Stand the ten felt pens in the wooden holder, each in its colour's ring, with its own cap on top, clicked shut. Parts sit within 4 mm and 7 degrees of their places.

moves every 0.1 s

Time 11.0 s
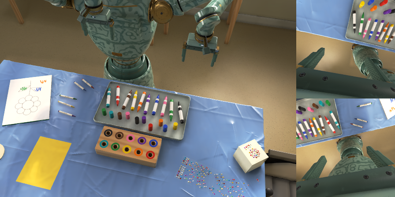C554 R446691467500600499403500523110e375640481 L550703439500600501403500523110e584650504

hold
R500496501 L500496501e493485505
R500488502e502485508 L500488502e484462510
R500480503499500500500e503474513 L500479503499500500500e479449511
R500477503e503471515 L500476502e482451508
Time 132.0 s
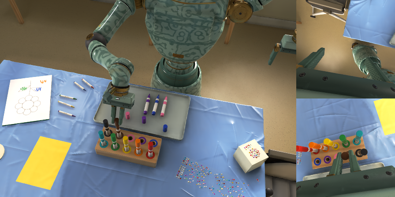C554 R468726378488586451403500525018e441700465 L634693425500600501403500523110e658625493

R499519501
R500518501
R501517501501500500500
R500517500502500500500
R500522501503500500500
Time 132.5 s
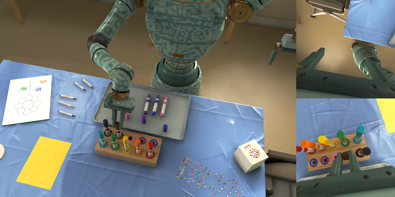C554 R468732378488586451403500525018e441704467 L634693426500600501403500523110e658624493

R500525501504500499500
R499523500
R499509500503500499500
R499495500501500500500
R499492500
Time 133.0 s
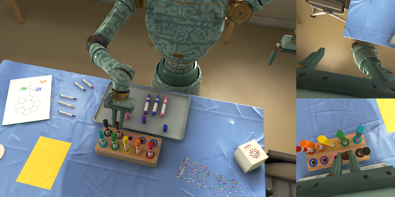C554 R468732378487586451403500525018e441704467 L634693425500600501403500523110e658625493

R500492500
hold
hold
hold
hold
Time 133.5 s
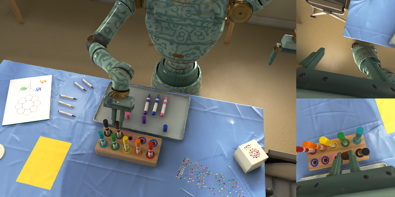C554 R468730378487586451403500525018e441703466 L634693425500600501403500523110e658625493

hold
hold
R500503501
R500506501500500500515
R500505501
R500502500
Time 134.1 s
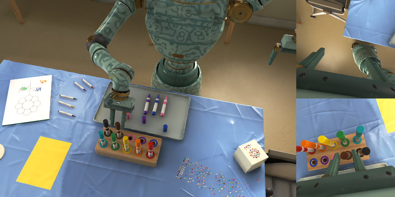C554 R468732378487586451403500525033e441704467 L634693425500600501403500523110e658625493

hold
R501498501500500500494
R502490505499499500500
R505482511498499500500
R514479520
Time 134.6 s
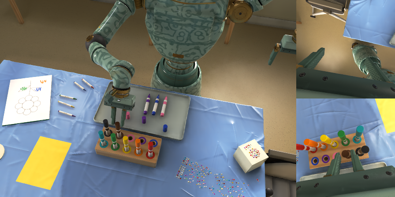C554 R469729380488586450403500524027e440703467 L634693425500600501403500523110e658625493

R522482527499500501500
R529491532499500501500
R532501533499500500500
R532510532499500500500
R532515531499500500500
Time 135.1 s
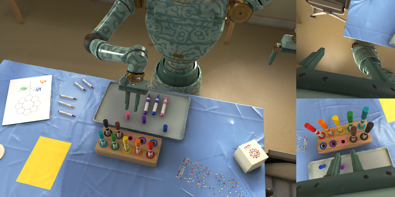C554 R483726395487584447403500524027e438703469 L634693425500600501403500523110e658625493

R532518530499500500500
R532520529499499500500
R531521528499499500500
R531523527499500500500
R530523526498500501500
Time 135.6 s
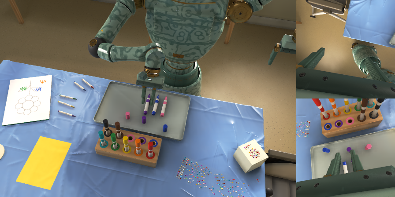C554 R500736410487582445403501524027e443710468 L634693425500600501403500523110e658625493

R530525526
R529526525499499500500
R528526524499499500500
R525524522498500500500
R521520518498500500500
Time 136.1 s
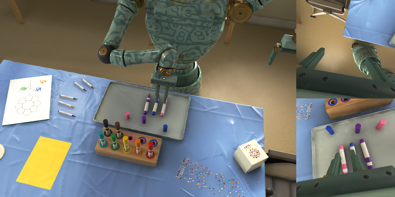C554 R514749422487580442403500523027e452719469 L634693425500600501403500523110e658625493

R515516513
R510512508499499500500
R505506504
hold
hold
hold
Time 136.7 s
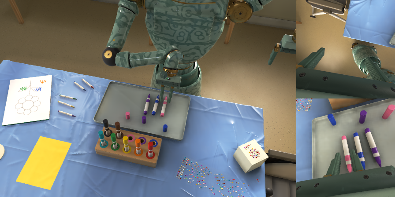C554 R519755426487579441403501522027e456723470 L634693425500600501403500523110e658625493

R499507500
R499515500
R500516501e500503502
R500512501500500501500e500501500
R500506500
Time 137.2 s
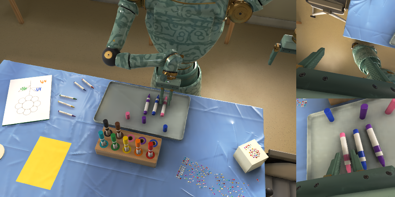C554 R519760426486579441403500523027e455725471 L634693425500600501403500523110e658625493

hold
hold
R500499501500500499473
hold
R500500500500500500500
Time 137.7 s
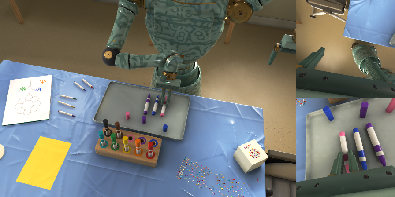C554 R519761426487579441403501522014e455725471 L634693425500600501403500523110e657625493

hold
R500498500500500501500
R500487500502496504500
R500473499504492507500
R499460495505489511500
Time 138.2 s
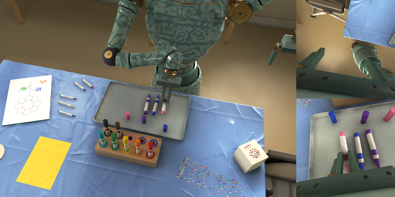C554 R519754425485581443401493515014e456722469 L634693425500600501403500523110e657625493

R498456491506485514500
R498469492507473521500
R499487496508461527500
R499498500509454531500
R499500501509453532500
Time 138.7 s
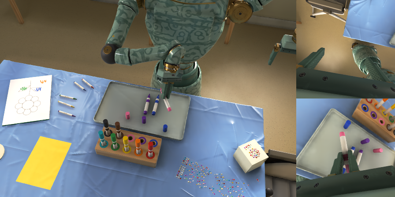C554 R518743423483581444424454455014e457712462 L634693425500600501403500523110e658625493

R500500500509454531500
R500500500510454531500
R500500500510453532500e500496499
R498499499509455531500
R490495488507467526500
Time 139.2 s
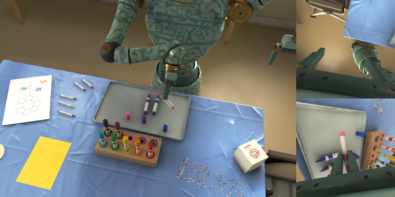C554 R518743422482581445510446417014e456709461 L634693425500600501403500523110e658624493

R480491475504481521500
R473489466503488518500
R469488462502489517500
R468487461502489517500
R468487461502490517500
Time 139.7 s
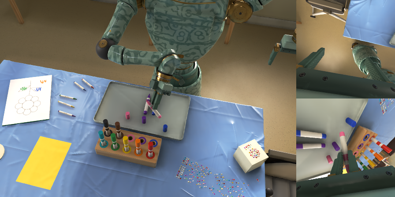C554 R503738404469577444544460420014e453703460 L634693425500600501403500523110e658624493

R468488460502490517500
R468488460502489517500
R469489460502489518500
R470490462501489518500
R474493467501489517500
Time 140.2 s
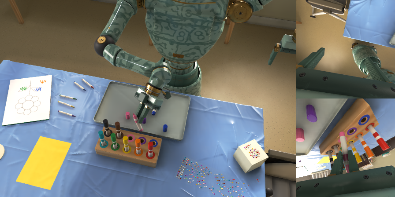C554 R487733383456568441568482429014e452697458 L634693425500600501403500523110e658624493

R478496473502489517500
R485500481502490515500
R491502488501492513500
R496502495500495508500
hold
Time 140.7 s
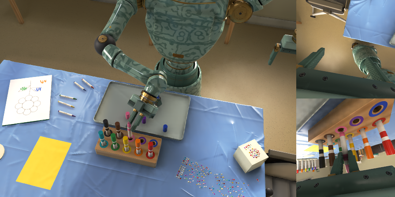C554 R481733376451559437579500438014e452695458 L634693425500600501403500523110e658624493

hold
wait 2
R500502500501499500500
R501505501501499501500
R500508501
R500510501
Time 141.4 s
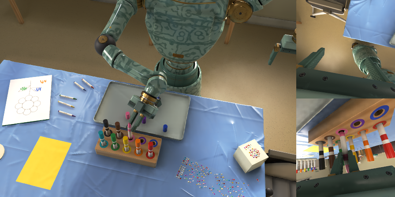C554 R481735376451560437579501439014e453696458 L634693425500600501403500523110e658624493

R500514500
R500516501
R500515501
R500512501500500500516
R500506500
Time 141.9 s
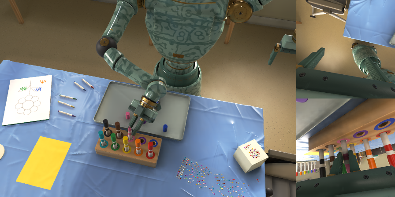C554 R481742376451560437579501439031e454699458 L634693425500600501403500523110e658624493

R500502500
hold
hold
hold
hold
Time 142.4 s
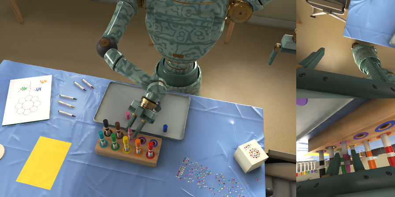C554 R481743376451560437579501439030e454700458 L634693425500600501403500523110e658624493

hold
hold
R507491509498504496500
R514482519497509492500
R520474527495512490500
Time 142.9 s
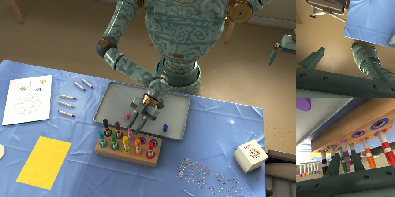C554 R484740380450561438575495435030e454700458 L634693425500600501403500523110e658624493

R522473529493516487500
R515481520485524479500e507507499
R506492508477532472500
R501498501472536468500
R500499500471537467500
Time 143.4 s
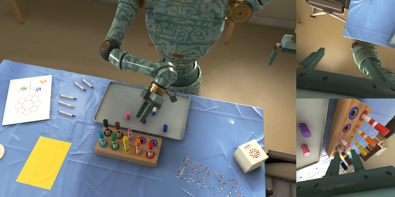C554 R490732387449563442529449419030e457705459 L634693425500600501403500523110e658625493

R500499501471536466500
R500499501471536466500
R500499500471537466500
R500500500471537467500
R501500500471536467500
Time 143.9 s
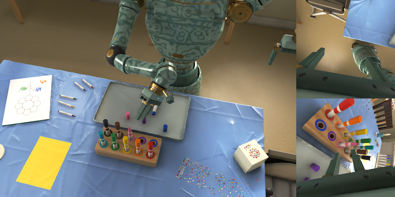C554 R490732387449564442445424465030e463718463 L634693425500600501403500523110e658625493

R499500502473534468500e513520510
R493507510483525473500
R487514519494514478500
R483518524500508481500
R483518524502506481500e483519523
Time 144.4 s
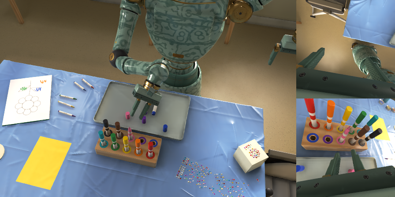C554 R485737394458572445411456511030e463729472 L634693425500600501403500523110e658625493

R484519523502506481500e481517523
R484519522502506481500e481515525
R485519522501506482500
R486518521501506482500
R489515516501506484500
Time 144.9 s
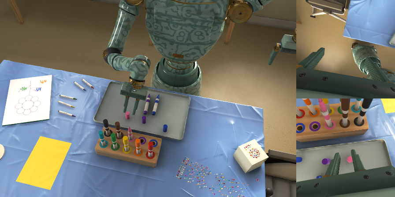C554 R477747405479584450403488520030e453737485 L634693425500600501403500523110e658625493

R493512510501505486500
R497507505501502492500
hold
hold
hold
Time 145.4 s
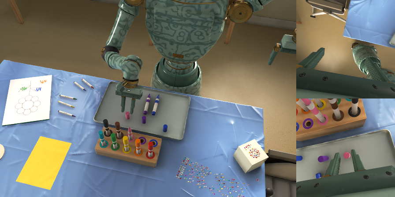C554 R475751408488586451403500524030e450739490 L634693425500600501403500523110e658625493

R500509500
R500518500500501500500
R500520500
R500516500
R500509500
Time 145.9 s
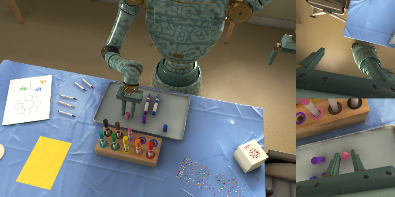C554 R475759408487587452403500525030e450740492 L634693425500600501403500523110e658625493

hold
hold
R500500501500500500470
hold
hold
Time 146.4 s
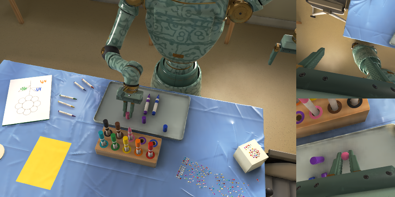C554 R475759408487587452403500525018e450740493 L634693425500600501403500523110e658625493

hold
R500498500
R500489499
R501478496
R502468490
R502463484
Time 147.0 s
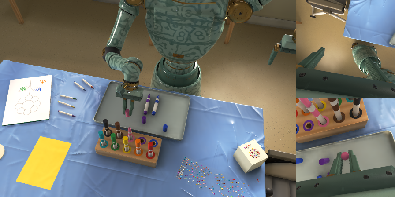C554 R476749405488587451403500525018e452738488 L634693425500600501403500523110e658625493

R503462479
R504465475
R505467472
R505469469
R505471467
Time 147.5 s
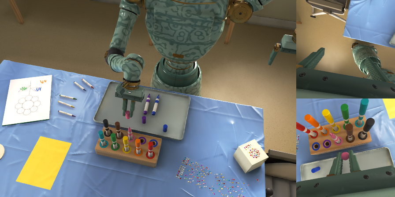C554 R478732390488587452403500525018e458728472 L634693425500600501403500523110e658625493

R505473467
R505477469
R505482472
R503489478
R502494485
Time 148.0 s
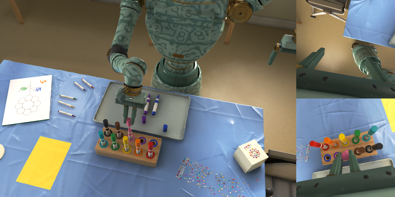C554 R480723376488587452403500525018e464714460 L634693425500600501403500523110e658625493

R500498493
R500499498
hold
hold
R500507501
R501514501499500500500
